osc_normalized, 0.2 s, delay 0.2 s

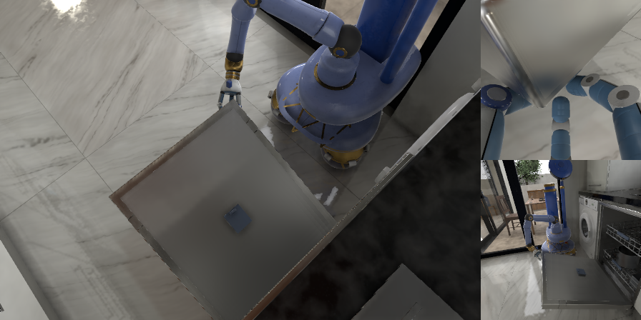R 427 -218 304, 69 58 -44, 40 -81 -43, 13, tips 0 -15 147, 12 7 146, -13 7 146. Camera 879 436 1574, -25 -34 -91, -74 67 -5

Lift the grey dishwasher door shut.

[0.004, 0.113, 0.261, 0.003, 0.008, 0.076, 0.81, 0.000, 0.000, 0.000, 0.000, 0.000, 0.000, 0.000, 0.000, 0.000]
